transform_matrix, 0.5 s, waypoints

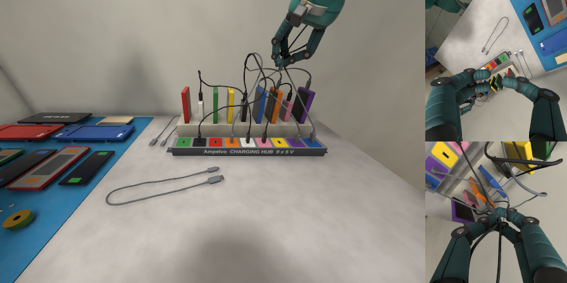R 623 -186 234, 55 6 -83, 51 77 39, 0, tips 0 -7 144, 12 7 147, -12 -7 141. L 470 173 368, 1 -27 -96, 64 74 -20, 16, tips 0 18 130, 12 -16 131, -12 -16 131. Base. Head 0 33. Camera 197 0 260, 84 0 -54, 0 -100 0
right matrix: -0.660 0.510 0.551 0.623 0.640 0.766 0.057 -0.186 -0.393 0.391 -0.832 0.234; gripper: 0.000; thumb: 0.000 -0.007 0.144; index: 0.012 0.007 0.147; middle: -0.012 -0.007 0.141
left matrix: -0.764 0.645 0.006 0.470 0.620 0.737 -0.267 0.173 -0.176 -0.201 -0.964 0.368; gripper: 0.016; thumb: 0.000 0.018 0.130; index: 0.012 -0.016 0.131; middle: -0.012 -0.016 0.131
base: 0.000 0.000 0.000
head: -0.001 0.576

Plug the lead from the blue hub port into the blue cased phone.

right matrix: -0.660 0.510 0.552 0.622 0.640 0.766 0.057 -0.186 -0.394 0.391 -0.832 0.234; thumb: 0.000 0.023 0.125; index: 0.012 -0.018 0.133; middle: -0.012 -0.019 0.133
left matrix: -0.774 0.633 0.010 0.470 0.607 0.747 -0.270 0.173 -0.178 -0.204 -0.963 0.368; gripper: 0.017; thumb: 0.000 0.018 0.129; middle: -0.012 -0.016 0.130
base: 0.000 0.001 0.000
head: -0.002 0.575
